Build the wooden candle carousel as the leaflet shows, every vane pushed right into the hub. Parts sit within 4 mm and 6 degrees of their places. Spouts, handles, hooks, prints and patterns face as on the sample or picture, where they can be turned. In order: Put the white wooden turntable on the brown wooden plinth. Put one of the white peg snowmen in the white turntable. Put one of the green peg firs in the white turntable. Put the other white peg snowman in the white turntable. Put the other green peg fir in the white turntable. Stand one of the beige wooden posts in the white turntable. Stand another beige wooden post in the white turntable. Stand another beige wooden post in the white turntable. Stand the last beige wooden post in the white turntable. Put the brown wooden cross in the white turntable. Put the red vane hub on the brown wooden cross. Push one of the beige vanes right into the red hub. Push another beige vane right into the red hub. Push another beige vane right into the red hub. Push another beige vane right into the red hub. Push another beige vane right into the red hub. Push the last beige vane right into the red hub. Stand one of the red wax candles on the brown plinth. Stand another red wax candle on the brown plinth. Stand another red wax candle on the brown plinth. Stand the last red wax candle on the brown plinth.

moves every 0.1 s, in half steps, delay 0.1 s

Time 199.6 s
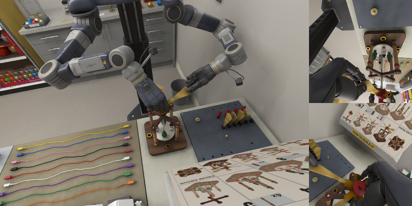C550 R498619343523596515556500417034t514513625i514581626m506543574r490541566l479539560e394589365 L526621362417505444527416453000t517460624i525448626m505448625r489457556l478458551e586601454

R508498510t505502500i502497499 L482498493
L480498493
Rt506503500i502496499 L480496493
Rt507503500 L482496493
L484498493
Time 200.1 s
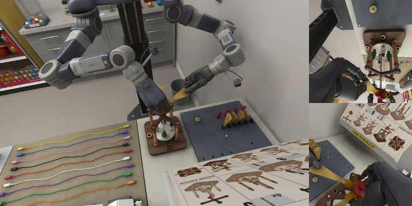C550 R498619343522596515556500417035t513512624i514581625m506543574r490541566l479539560e395589365 L524621361417505445527416453000t516460624i528449625m505447625r489457556l478458551e586601453

Rt507504500i502496500 L486498494
R506498512t508504500i503496500 L486498494i492516492m500516491
hold
Ri503495500
Rt509505500
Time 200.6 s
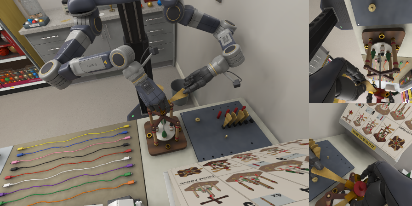C550 R498619343522596515556500417035t513512624i515581625m506543574r490541566l479539560e395589365 L523621360417505444526416453000t515459624i519447626m506447625r489457556l478458551e586601452

Ri503495501
L488496498
R502498508t510505500 L490496500500502500500
R498500506i502494500 L492496500
R496500504t509506500 L494496500i501519492
